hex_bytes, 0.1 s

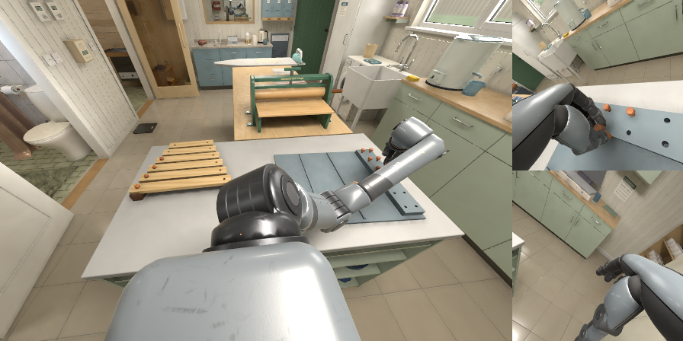R 540 249 -85, 0 100 0, 99 0 12, 96, tips 17 -13 122, 29 106 123, 6 107 125, -18 107 121. L 536 469 508, 1 100 -1, -63 0 -78, 8, tips 17 -35 123, 25 -59 124, 6 -61 124, -13 -41 59. Base. Head 83 45. Camera 588, 0 70 71, 100 0 0

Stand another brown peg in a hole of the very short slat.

8008008008008008000008008008008008008008008008008008008006CE81C7D87F97EC77EFFF8007E77F480081080080080D7F3800800800800800800800800
